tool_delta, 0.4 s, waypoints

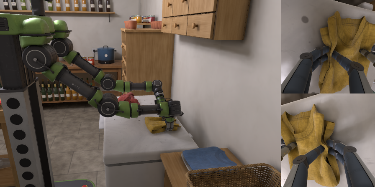R 177 610 1125, 4 95 32, 17 31 -94, 1, tips 0 -14 146, 12 4 147, -12 5 147. L 158 610 1255, 13 95 -29, 11 -31 -95, 3, tips 0 16 146, 12 -4 148, -12 -6 147. Base. Camera 1484, 0 32 95, 100 -1 0

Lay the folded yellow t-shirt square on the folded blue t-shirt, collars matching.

R501493477494502499499t500531482i500476486m500477487 L501507477506501500497t500468483i500526485m500523487 B500500500
